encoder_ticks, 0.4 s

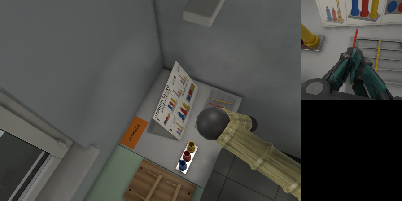R joints 102 5 -35 118 -41 69 45, 597 -500 96, 64 9 -76, -11 -97 -21, 5. Torso joints 803. Base. Camera 528 32 1467, 33 -34 -88, -86 -49 -13
3214,2103,1653,3392,1584,2830,2557,5,803,0,0,2048

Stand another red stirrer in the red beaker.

3345,2172,1738,3463,1591,2729,2810,0,803,0,0,2048
